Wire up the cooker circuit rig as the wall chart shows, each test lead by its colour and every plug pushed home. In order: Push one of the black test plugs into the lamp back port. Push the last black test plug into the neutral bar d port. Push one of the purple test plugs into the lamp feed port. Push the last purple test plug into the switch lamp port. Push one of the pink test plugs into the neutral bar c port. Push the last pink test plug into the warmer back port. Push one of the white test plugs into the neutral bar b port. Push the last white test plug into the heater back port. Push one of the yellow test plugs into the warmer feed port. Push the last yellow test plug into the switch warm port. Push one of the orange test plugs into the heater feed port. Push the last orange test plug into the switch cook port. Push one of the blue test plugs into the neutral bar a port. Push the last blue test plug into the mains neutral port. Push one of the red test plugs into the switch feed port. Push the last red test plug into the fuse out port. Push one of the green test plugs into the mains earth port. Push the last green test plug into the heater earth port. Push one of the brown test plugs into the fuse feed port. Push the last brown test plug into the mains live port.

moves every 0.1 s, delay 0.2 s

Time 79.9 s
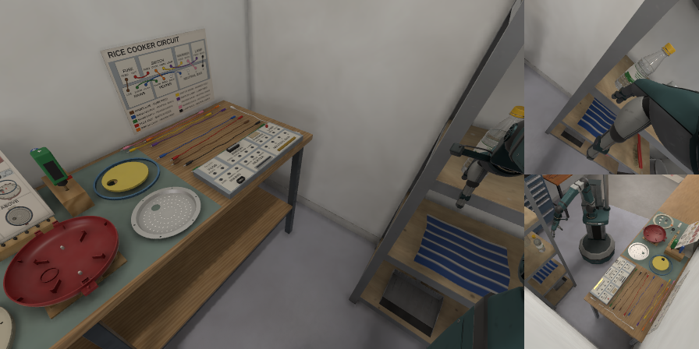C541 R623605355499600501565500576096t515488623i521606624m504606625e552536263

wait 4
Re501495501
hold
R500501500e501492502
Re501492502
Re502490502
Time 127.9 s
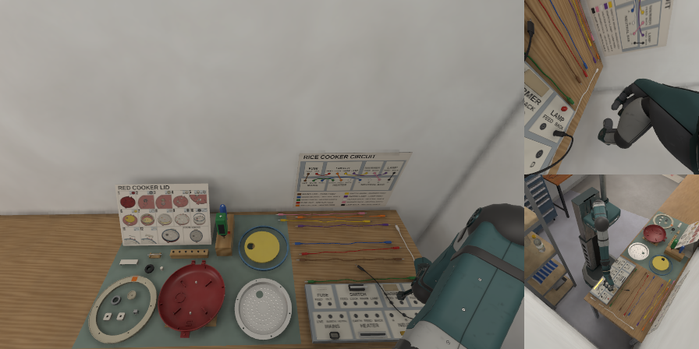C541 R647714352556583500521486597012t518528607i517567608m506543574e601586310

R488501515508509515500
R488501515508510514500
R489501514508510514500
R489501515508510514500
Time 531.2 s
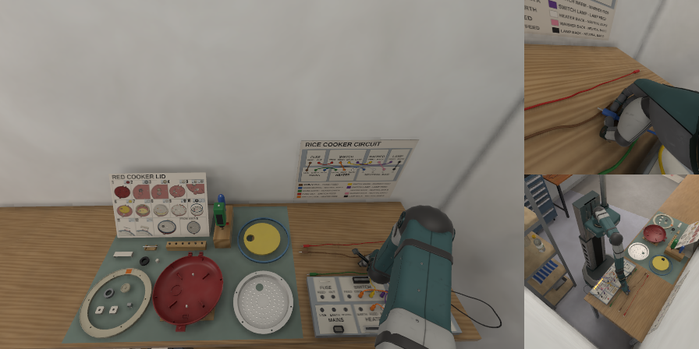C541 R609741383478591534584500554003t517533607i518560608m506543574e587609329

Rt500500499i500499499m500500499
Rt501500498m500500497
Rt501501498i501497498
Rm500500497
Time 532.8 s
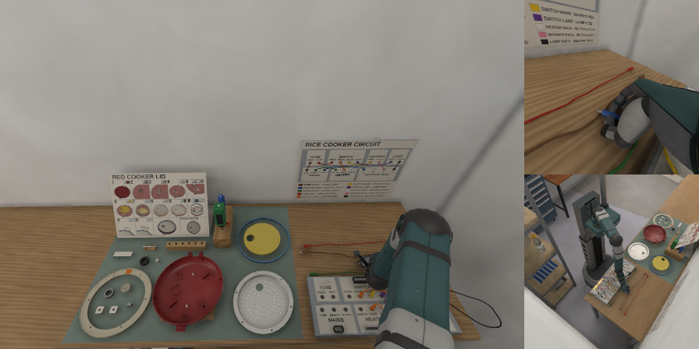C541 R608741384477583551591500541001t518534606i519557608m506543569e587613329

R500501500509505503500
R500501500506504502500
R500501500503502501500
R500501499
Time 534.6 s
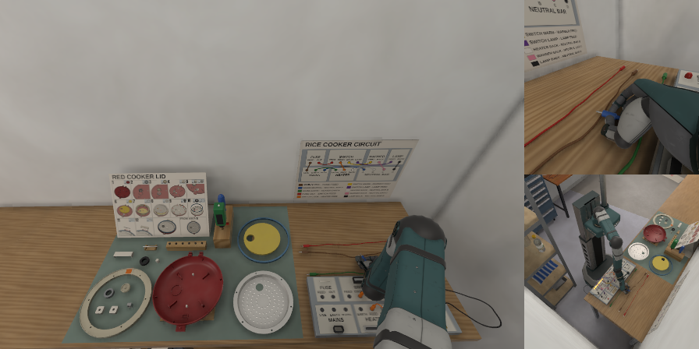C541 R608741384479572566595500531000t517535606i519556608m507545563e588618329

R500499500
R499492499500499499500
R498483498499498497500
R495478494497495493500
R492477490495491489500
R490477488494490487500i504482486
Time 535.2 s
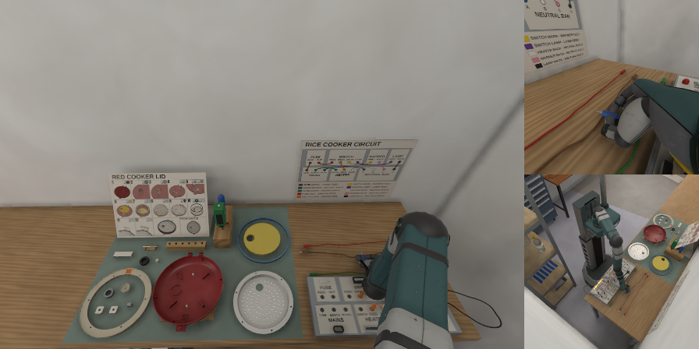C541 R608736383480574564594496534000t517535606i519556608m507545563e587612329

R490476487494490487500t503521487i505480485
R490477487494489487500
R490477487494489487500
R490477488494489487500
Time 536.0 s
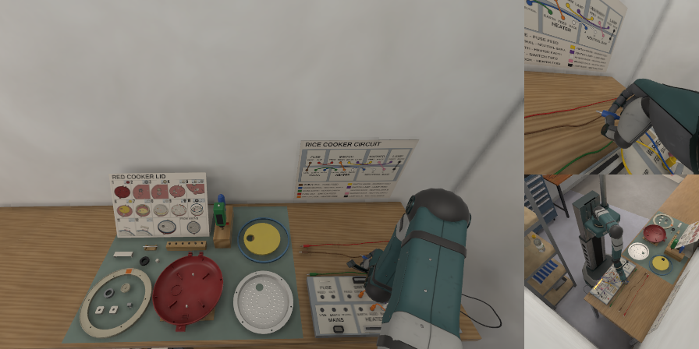C541 R600717371495589545572472563000t517535606i518556609m507545563e584591325

R490478488494489487500
R490478487494489487500
R490480487495490487500
R491484490496492490500
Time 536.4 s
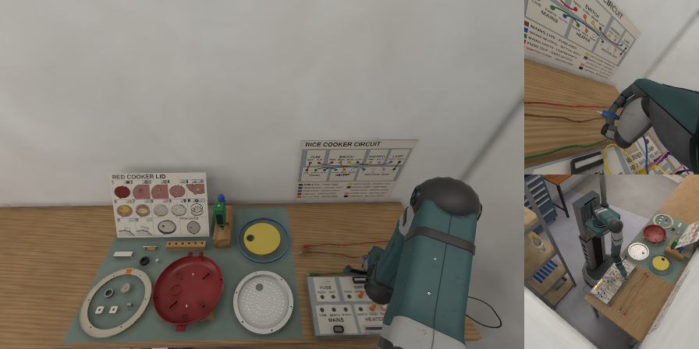C541 R597707365507593537555466576000t517535606i518556609m507545563e580581322

R494488493497494493500
R497494497498497496500
R499498499
hold
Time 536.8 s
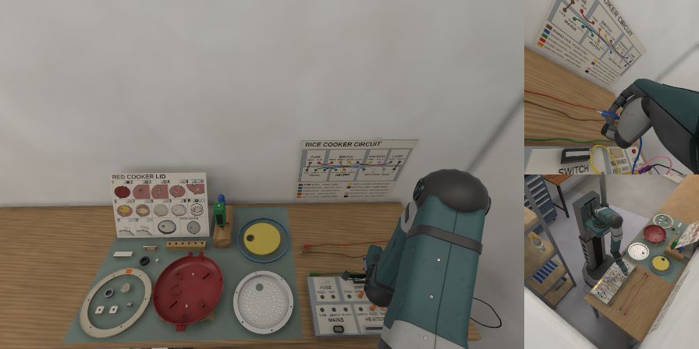C541 R594702361515593534544463582000t517535606i518556609m507545563e578576320

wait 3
R500498500
R500491500e500491500
R500483500e500482500
R500478500e500478500
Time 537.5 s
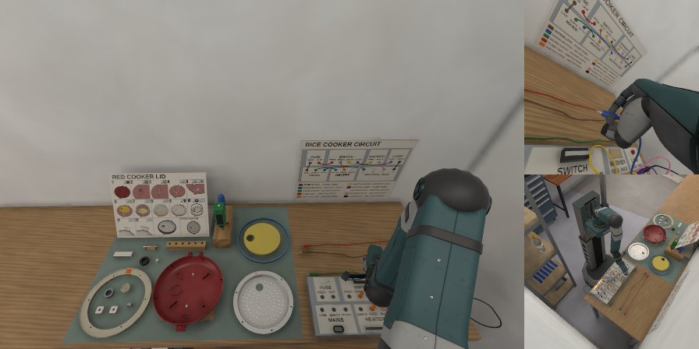C541 R594702361514593534544463582000t517535606i518556609m507545563e578574320

R500480500e500480501
R500485500e500485501
hold
hold
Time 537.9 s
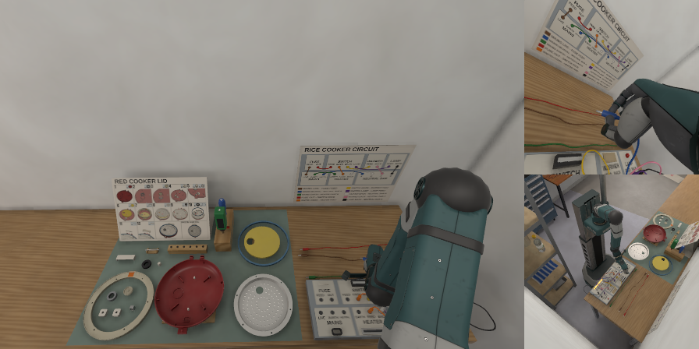C541 R594702362514593534544463582000t517535606i518556609m507545563e578575320

hold
hold
hold
R497501496498497496500
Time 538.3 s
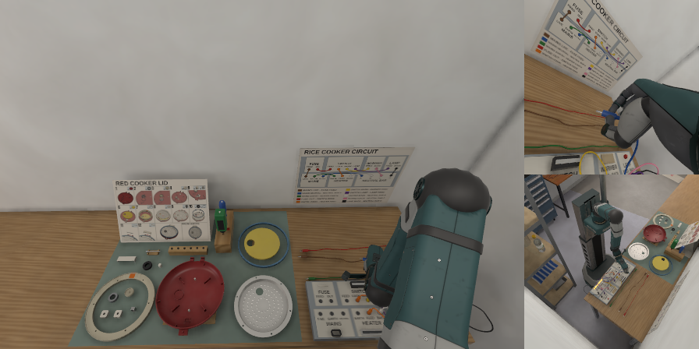C541 R594702361514593534544463582000t517535606i518556609m507545563e578575320

R494503493497494493500
R492505489496492489500
R491505487495490487500
R490506486494489486500
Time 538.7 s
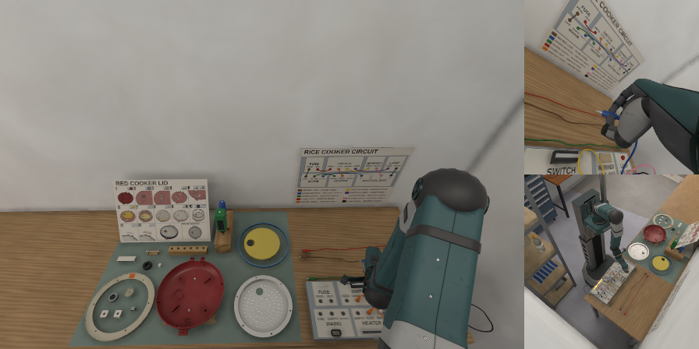C541 R593703359521593531535463586000t517535606i518556609m507545563e578576321

R490506486495489486500
R490506487495489486500
R489507486495489486500
R489507486495489486500
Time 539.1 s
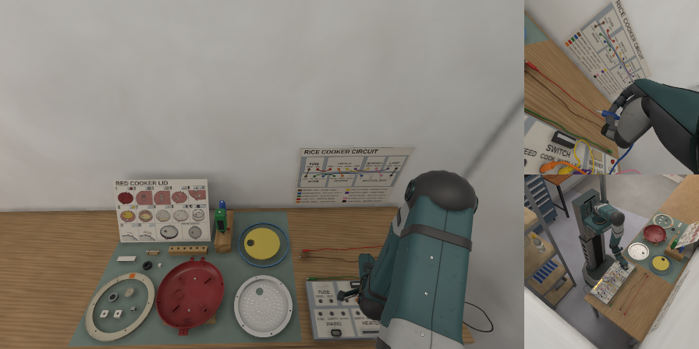C541 R589705353535589529513465593000t517535606i518556609m507545563e577580324

R490507486495489486500
R491506486495490486500
R490507486495489486500
R490507486495489486500
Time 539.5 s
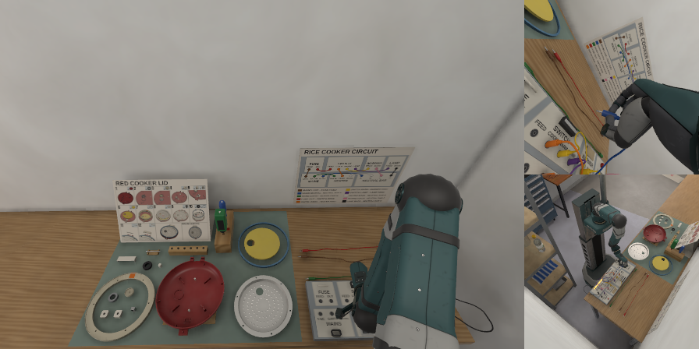C541 R585708347548583529491472596000t517535606i518556609m507545563e575585327

R490507485496489486500
R490507485496490486500
R491507486496489486500
R491507486496489486500
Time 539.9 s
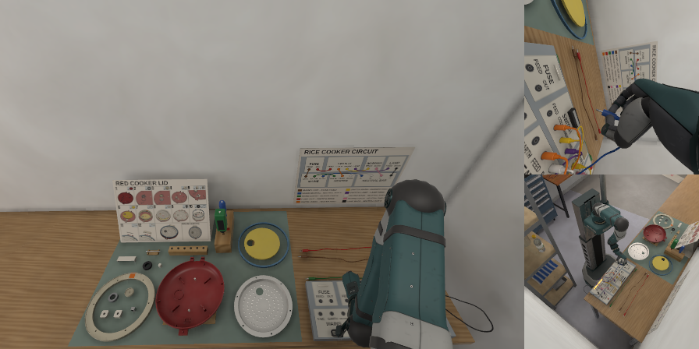C541 R581710341560574532472482594000t518536606i519556609m507545563e574593331

R491509485496490486500
R491516486496490486500
R492524488497491487500
R495530492498494492500
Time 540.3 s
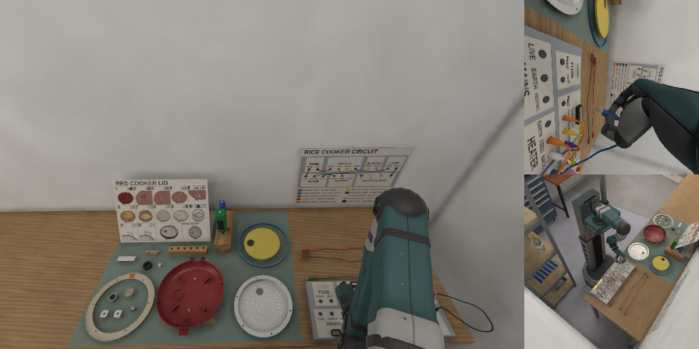C541 R578714335568562538455495589000t518536606i519556609m507545563e572604335

R498532496
R500526499
R500518500500500500500
R500509500
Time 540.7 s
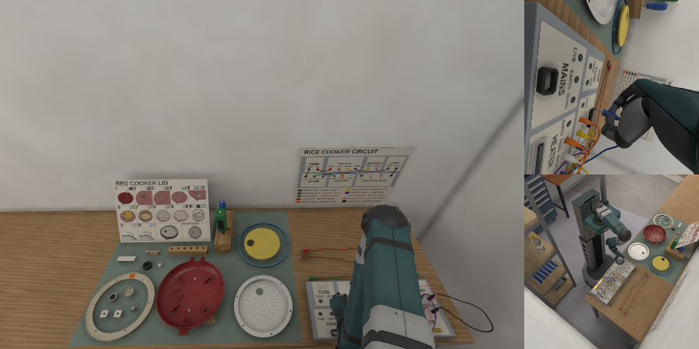C541 R577726333571558540450500587000t518536606i519556609m507545563e571620336

hold
hold
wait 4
R499500501
hold
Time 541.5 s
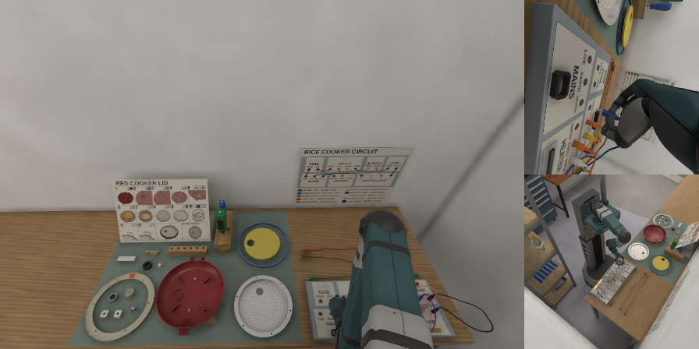C541 R577729333571558540450500587000t518536606i519556609m507545563e571622336

hold
hold
R500506501502499498500
R499512501503497495500
R498515501503497494500
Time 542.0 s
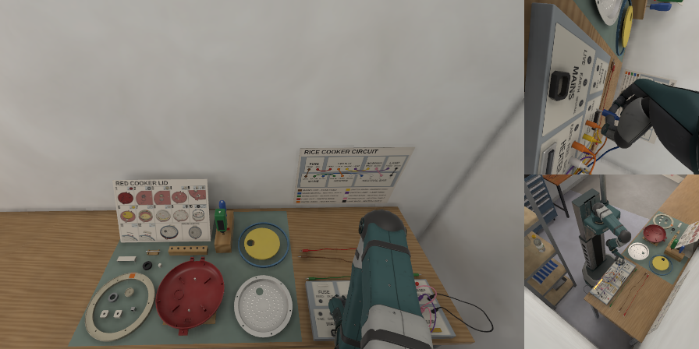C541 R577729334571558541450500587000t518536606i519556609m507545563e571623337

R498514502503497494500
R498511501503497496500
R499508501502498497500
R500505501
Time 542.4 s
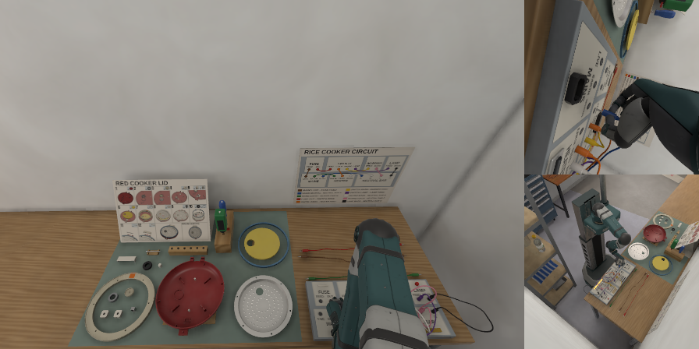C541 R576734335573550547446500584000t518536606i519556609m507545563e569633336

R500504500
R500503499
hold
R499501498
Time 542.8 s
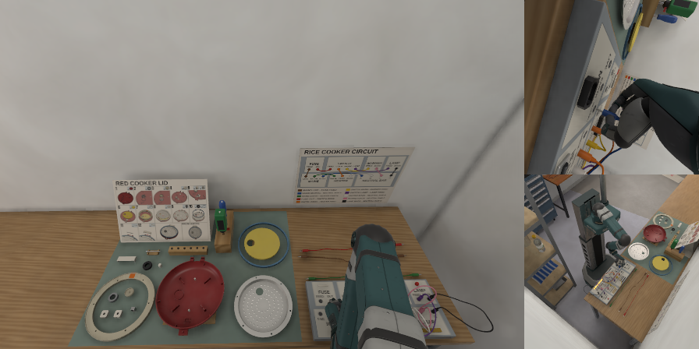C541 R576737335574548548445500584000t518536606i519556609m507545563e569635336

R499501498
R499501497
R499501497
R499502497
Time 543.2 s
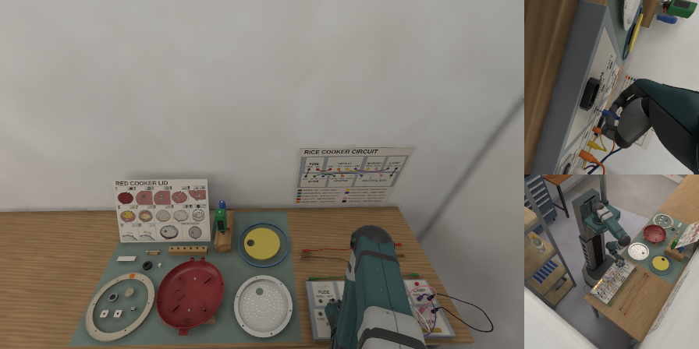C541 R576737334573548548445500584000t518536606i518556609m507545563e569636336

R499501498
R500501499
R500502500
R500502501
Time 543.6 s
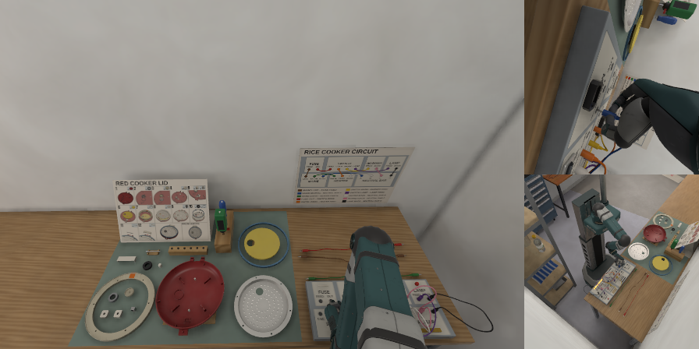C541 R575737333573548548445500584000t518536606i518556609m507545563e569637335

R500502501
R501501501
hold
hold
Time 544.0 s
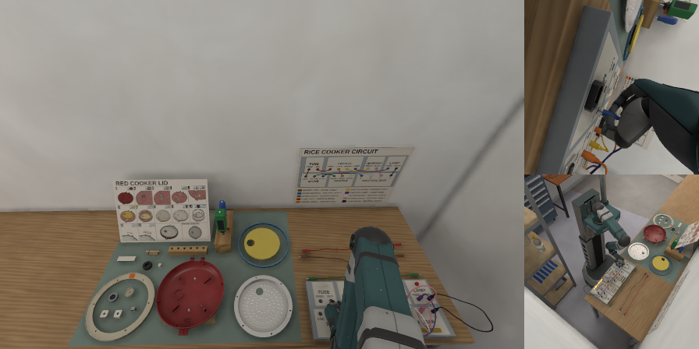C541 R575738334573548548445500584000t517536606i518556609m507545563e569637336

R500500501
hold
hold
R500501501499501503500
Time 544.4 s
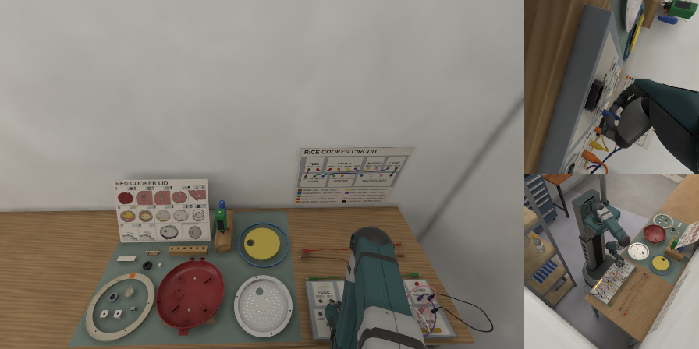C541 R576738334573548548445500584000t517536606i519556609m507545563e569637336

R500501501497503506500
R501501500495504508500
R500501500495504508500
R500501500495504508500
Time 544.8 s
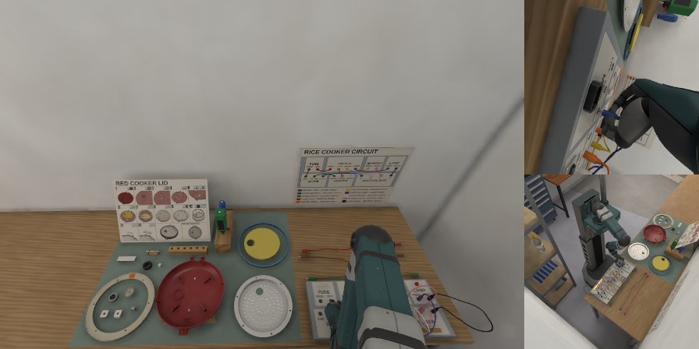C541 R576738334572553545447500585000t517536606i518556609m507545563e569633336

R500501499496504508500
R499503499497503505500
R499506498
R499508498
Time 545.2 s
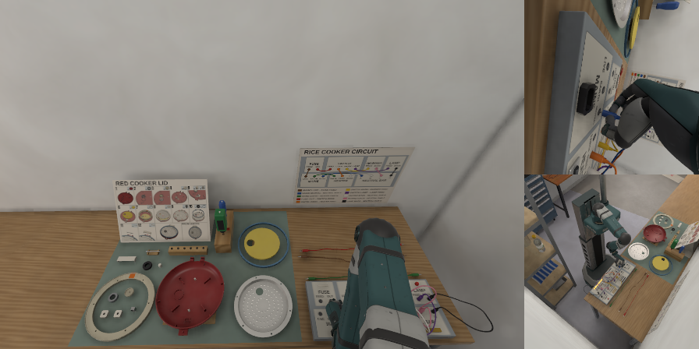C541 R576739334568563538452500588000t517536606i518556609m507545563e570628336

R499510498
R499509498
R499507499
R499506499
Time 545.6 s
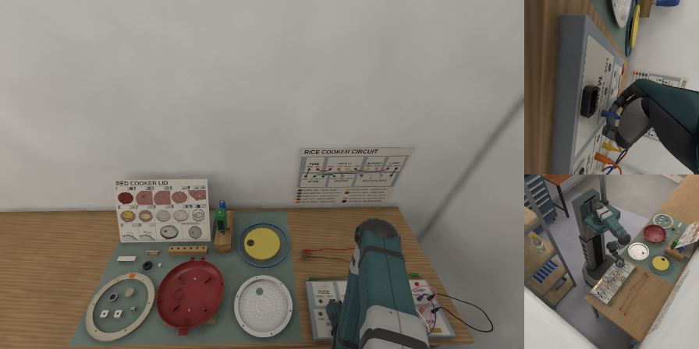C541 R576741334568564537452499588000t515536606i518556609m507545563e570630336

R499504499
R500502500
R500500500499500500500
hold
